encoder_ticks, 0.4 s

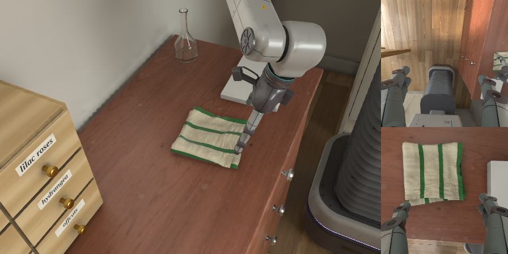R joints -35 110 43 113 -97 88 32, 491 -406 51, 1 -32 -95, -99 -12 3, 126, tips 0 -75 145, 12 74 147, -12 74 146. L joints 154 6 -108 78 140 -92 154, 564 -35 358, 0 0 -100, 0 -100 0, 126, tips 0 75 145, 12 -74 147, -12 -74 147. Torso joints 152. Camera 1054 -234 634, -61 -35 -71, -45 89 -4
1646,3305,2532,3332,944,3045,2408,126,0,-75,145,12,74,147,-12,74,146,3805,2116,814,2931,3645,1000,3802,126,0,75,145,12,-74,147,-12,-74,147,152

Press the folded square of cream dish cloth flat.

1665,3181,2534,3279,1029,2994,2247,126,0,-75,146,12,73,147,-12,74,146,3804,2116,814,2930,3645,1000,3802,126,0,75,145,12,-74,147,-12,-74,147,152
